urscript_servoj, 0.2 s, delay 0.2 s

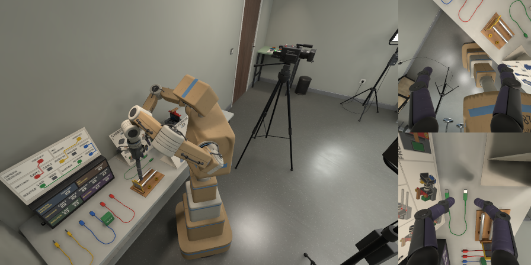R joints 99 42 -124 106 -61 -1 17, 364 -313 987, 0 -1 -100, -71 71 0, 38, tips 0 -28 146, 0 27 147. L joints 143 18 -113 94 -84 49 -111, 365 196 1311, 0 0 -100, 0 -100 0, 126, tips 0 75 146, 0 -74 147. Torso joints 654. Base. Camera 200 867 2033, -15 -76 -63, -98 19 0
servoj([1.7343, 0.7300, -2.1655, 1.8565, -1.0733, -0.0222, 0.2995]) # right
rq_move(179) # right
set_thumb([0.000, -0.028, 0.146]) # right
set_index([0.000, 0.027, 0.147]) # right
servoj([2.4898, 0.3062, -1.9680, 1.6398, -1.4674, 0.8508, -1.9429]) # left
rq_move(0) # left
set_thumb([0.000, 0.075, 0.146]) # left
set_index([0.000, -0.074, 0.147]) # left
set_torso([0.654])
set_base([0.000, 0.000, 0.0000])

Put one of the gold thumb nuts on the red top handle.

servoj([1.7329, 0.7326, -2.1665, 1.8556, -1.0710, -0.0233, 0.2960]) # right
rq_move(178) # right
set_thumb([0.000, -0.027, 0.146]) # right
servoj([2.4892, 0.3023, -1.9682, 1.6365, -1.4676, 0.8521, -1.9438]) # left
set_base([0.009, 0.014, 0.0300])
